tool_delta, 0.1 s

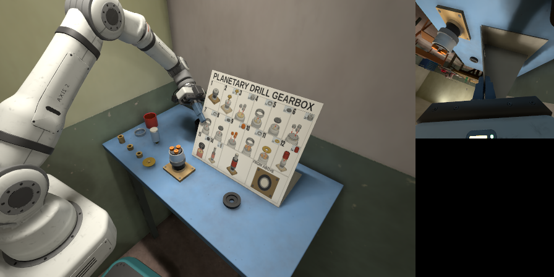R -30 448 666, 42 57 -71, 60 41 68, 2. Base. Camera 593, -2 63 78, 100 3 0

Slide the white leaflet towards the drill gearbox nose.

R500500499500498501534 B500500500
